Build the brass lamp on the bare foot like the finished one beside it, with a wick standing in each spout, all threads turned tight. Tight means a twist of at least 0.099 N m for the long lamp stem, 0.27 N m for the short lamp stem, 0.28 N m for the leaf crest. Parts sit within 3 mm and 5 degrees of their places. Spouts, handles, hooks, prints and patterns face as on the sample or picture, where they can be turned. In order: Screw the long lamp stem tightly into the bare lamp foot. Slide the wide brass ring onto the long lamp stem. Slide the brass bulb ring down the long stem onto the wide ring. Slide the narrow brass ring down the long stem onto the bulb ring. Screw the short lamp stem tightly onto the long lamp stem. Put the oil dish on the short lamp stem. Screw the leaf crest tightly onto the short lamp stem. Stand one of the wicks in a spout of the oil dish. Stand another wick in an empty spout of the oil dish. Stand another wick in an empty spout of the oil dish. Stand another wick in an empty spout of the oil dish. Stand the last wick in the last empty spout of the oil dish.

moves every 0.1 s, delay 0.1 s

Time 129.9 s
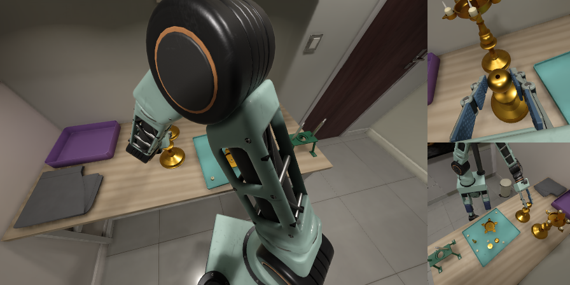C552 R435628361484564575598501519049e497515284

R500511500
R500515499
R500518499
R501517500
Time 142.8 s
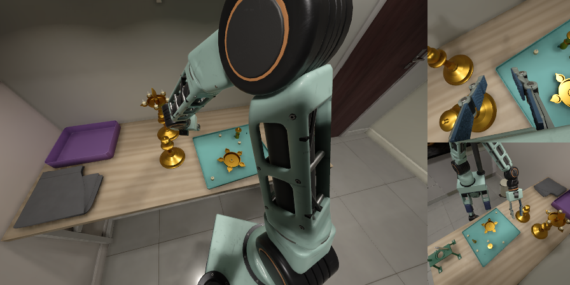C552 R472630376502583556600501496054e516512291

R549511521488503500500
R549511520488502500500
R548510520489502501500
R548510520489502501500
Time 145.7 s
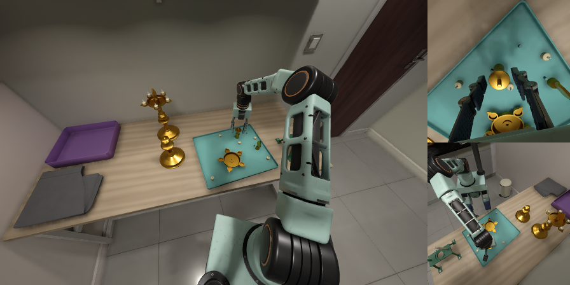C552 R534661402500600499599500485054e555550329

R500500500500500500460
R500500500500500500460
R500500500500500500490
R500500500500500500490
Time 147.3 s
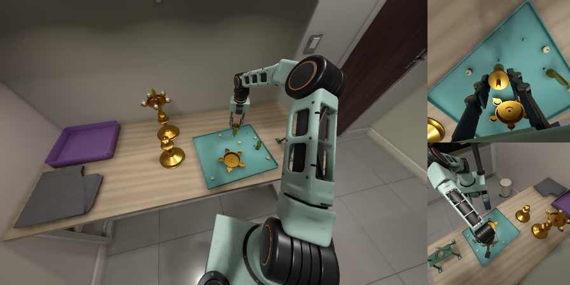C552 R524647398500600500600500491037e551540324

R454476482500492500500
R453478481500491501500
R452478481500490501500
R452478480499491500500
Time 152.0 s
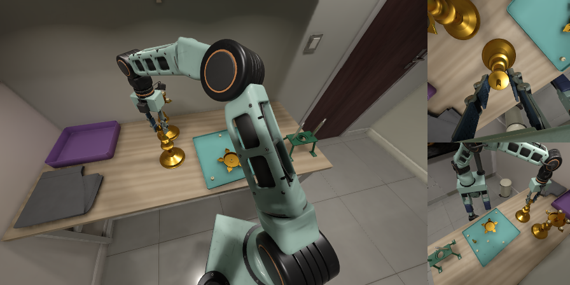C552 R434618362499600499591501458037e505531311

R501501499499556498500
R501501499499555498500
R501501499499555498500
R501501499498555498500
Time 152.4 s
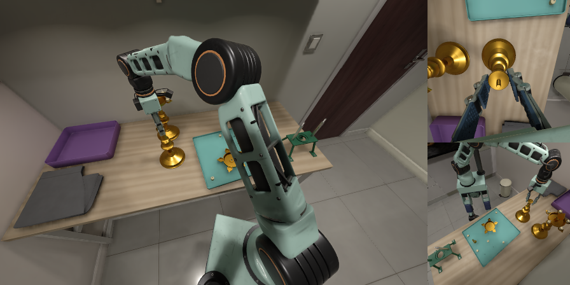C552 R434618362499600500529500404037e501529307

R501502499498554499500
R501502498498556499500
R501502498498555499500
R501502498498555499500
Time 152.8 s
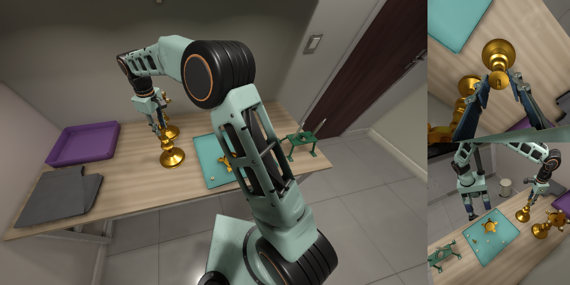C552 R434618362499600500450500413037e498528304

R501502498498555500500
R501502498498554500500
R501502498498554500500
R501502498499555500500
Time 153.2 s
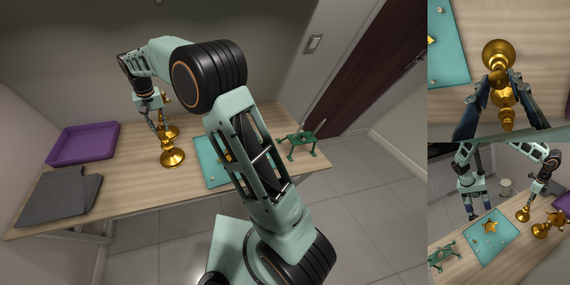C552 R434618362499600499402499478037e494528300

R501502498499555500500
R501502498499555500500
R501502498499556500500
R501501498500555500500
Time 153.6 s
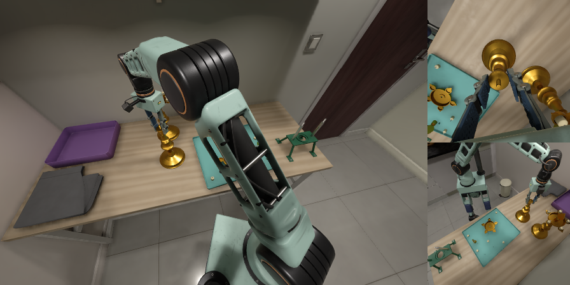C552 R434618362499600499418499557037e491527297

R501501498500554499500
R501501499500555499500
R501501499500554499500
R501500499500546499500
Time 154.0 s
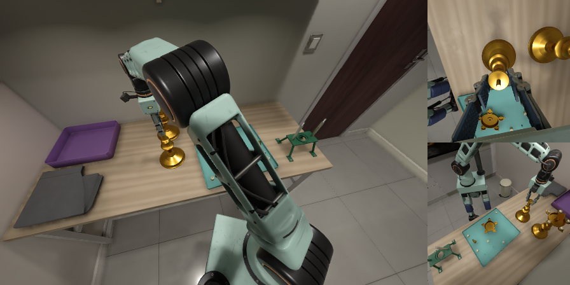C552 R434618362498600500485500599037e487527294

R501500499500536499500
R501500499500522499500
R501501499500512499510
R501501499499505499509
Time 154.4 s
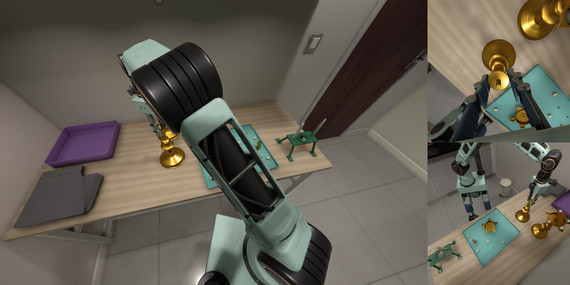C552 R434618362498600500523500597038e485528292

hold
hold
R500500501500497500500
R500500500500486500500
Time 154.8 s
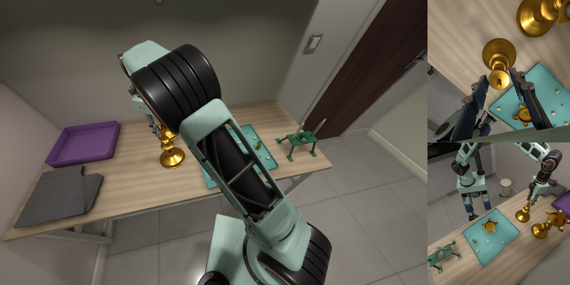C552 R435618362499600499523501597047e485528293

R500500500500472500500
R500500500500459501500
R500500500500450501500
R500500500500446501500
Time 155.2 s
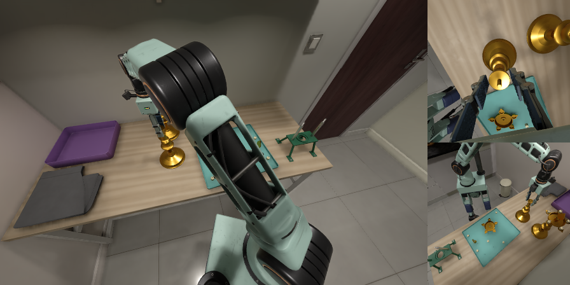C552 R435618362499600499467501594047e488528295

R499500500500445501500
R500500500500444501500
R500499500500444501500
R500500500500445500500
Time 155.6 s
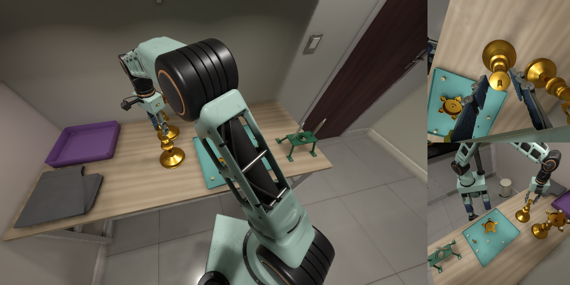C552 R435618362498600499408499539047e492527298

R500500500500445500500
R499500500500444501500
R500500500500445501500
R500500500500445500500
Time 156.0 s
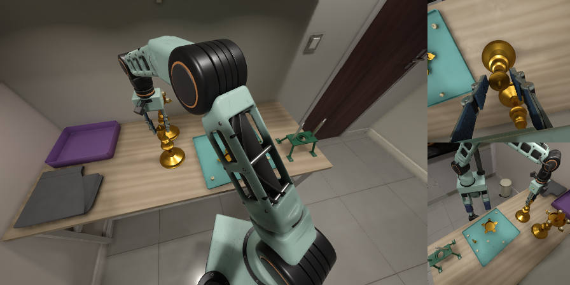C552 R435618362499600499409498459047e496528302

R500500500500445500500
R500500500500446500500
R500500500499445500500
R499500500499444501500
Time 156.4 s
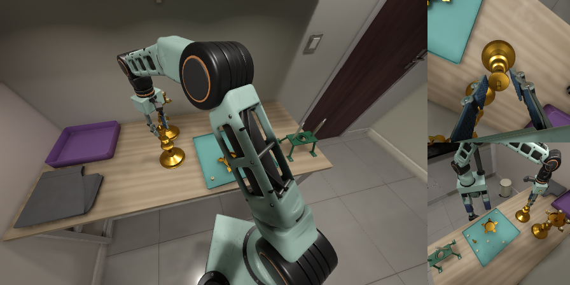C552 R435618362500600498468498405047e498529306

R500501500500444501500
R500500500500444501500
R499500500500446500500
R500500500500444500500
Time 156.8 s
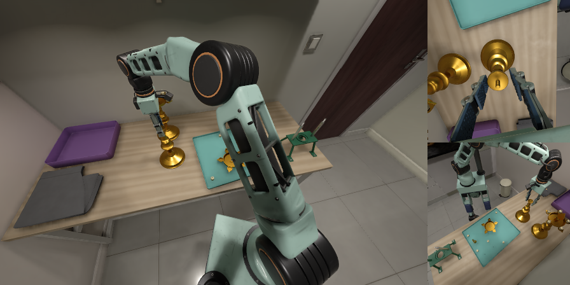C552 R434618362500600498549499413047e502531309

R500500500500445501500
R500500500500445501500
R500501500500445500500
R500500500500445500500
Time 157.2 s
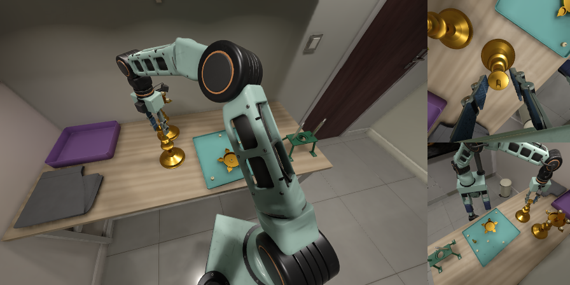C552 R435618362500600499597499477047e505532313

R499499500500447501500
R500500500500454501500
R500501500500464500500
R500500500500478500500
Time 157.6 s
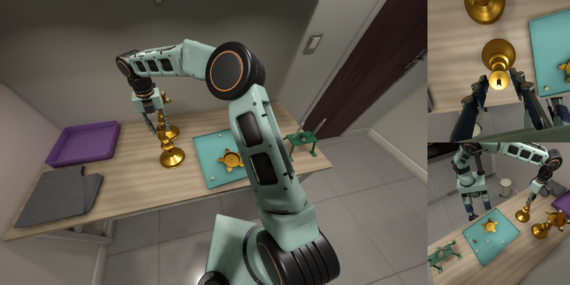C552 R435618362500600499590500543047e508534315

R500499500500489500500
R500500500500496500500
hold
hold
